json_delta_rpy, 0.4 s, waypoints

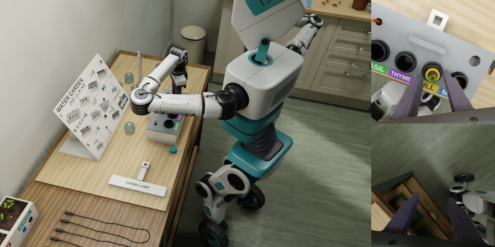R 290 -321 191, 0 0 -100, -97 25 0, 58. L 365 168 131, 0 0 -100, 87 -49 0, 41. Base. Camera -416 1030 1148, 45 -54 -71, -73 -68 6

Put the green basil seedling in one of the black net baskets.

{"right": {"position": {"x": 0.0, "y": -0.3, "z": 0.3}}, "left": {"position": {"x": 52.8, "y": -59.2, "z": 26.1}, "rotation": {"roll": -3.7, "pitch": 2.2, "yaw": 6.1}, "grip": 0.48}}
